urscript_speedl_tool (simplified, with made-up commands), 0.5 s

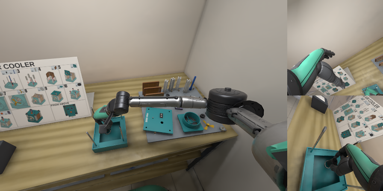R -176 491 284, -1 100 0, -94 -1 33, 9, tips 15 30 124, 15 65 125, 7 45 63, -10 43 56, -22 41 51. L -197 -17 437, 0 100 0, 23 0 -97, 96, tips 15 12 123, 21 -106 124, 4 -106 125, -13 -107 122, -28 -104 102. Base. Head -14 41. Camera 549, 1 70 71, 100 -1 0

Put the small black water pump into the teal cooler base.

right: speedl(in_tool([0.000, -0.001, 0.011, 0.00, 0.00, -0.01]), a=5)
right: rq_move(255)
right: set_thumb([0.000, 0.000, 0.000])
right: set_index([0.000, 0.000, 0.000])
right: set_middle([0.000, 0.000, 0.000])
right: set_ring([0.000, 0.000, 0.000])
right: set_little([0.000, 0.000, 0.000])
left: speedl(in_tool([0.000, 0.000, 0.000, 0.00, 0.00, 0.00]), a=5)
left: rq_move(0)
left: set_thumb([0.000, 0.000, 0.000])
left: set_index([0.000, 0.000, 0.000])
left: set_middle([0.000, 0.000, 0.000])
left: set_ring([0.000, 0.000, 0.000])
left: set_little([0.000, 0.000, 0.000])
set_base([0.000, 0.000, 0.000])
set_head([0.00, 0.00])
